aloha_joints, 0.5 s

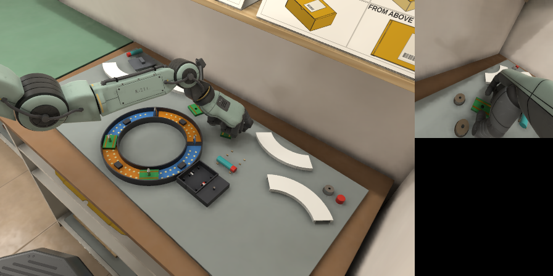R joints 47 40 52 -22 -59 59, 569 -593 794, 24 -2 -97, -10 -100 -1, 27, tips 22 24 129, 22 88 130, 8 52 89, -14 49 80. Torso joints 614. Base. Camera -176 -660 1510, 68 12 -72, 22 -97 5
[0.828, 0.692, 0.908, -0.378, -1.024, 1.024, 0.23, 0.022, 0.024, 0.129, 0.022, 0.088, 0.130, 0.008, 0.052, 0.089, -0.014, 0.049, 0.080, 0.614, 0.000, 0.000, 0.000]

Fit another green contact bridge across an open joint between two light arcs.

[0.825, 0.696, 0.832, -0.412, -0.957, 1.073, 0.23, 0.022, 0.025, 0.128, 0.022, 0.087, 0.130, 0.008, 0.052, 0.089, -0.014, 0.049, 0.079, 0.614, 0.000, 0.000, 0.000]
